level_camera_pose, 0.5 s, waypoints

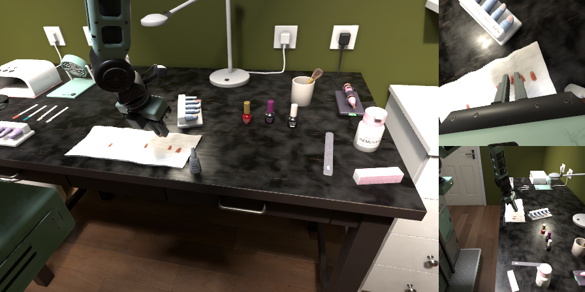R -171 376 586, 19 91 38, 90 0 -45, 11. Camera 428, -3 59 80, 100 6 0
R457594397519591538590500455011

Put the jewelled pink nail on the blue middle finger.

R462586410529592526567500425009
